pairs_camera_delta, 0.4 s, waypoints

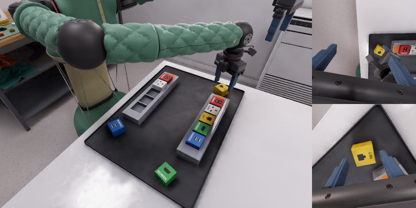R 283 -86 778, 1 72 69, 50 60 -63, 66. L 416 -248 640, 1 72 70, -72 48 -49, 110. Camera 538, -1 -72 -70

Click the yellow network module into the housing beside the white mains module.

R: position x=+0 y=+14 z=+13 | L: position x=+0 y=+0 z=+0 rotation rx=+0.0 ry=+0.1 rz=+0.0
